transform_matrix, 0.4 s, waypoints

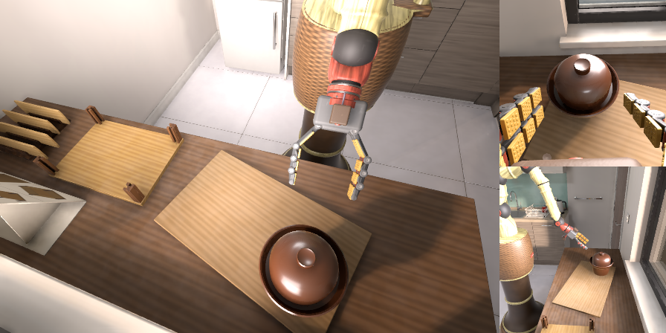R 657 -2 1076, 74 -1 -67, -1 -100 0, 110. Base. Camera 948 -37 1536, -53 -22 -82, -30 95 -7
matrix: 0.667 -0.007 0.745 0.657 -0.003 -1.000 -0.006 -0.002 0.745 0.002 -0.667 1.076; gripper: 0.110
base: 0.000 0.000 0.000

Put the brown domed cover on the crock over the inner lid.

done
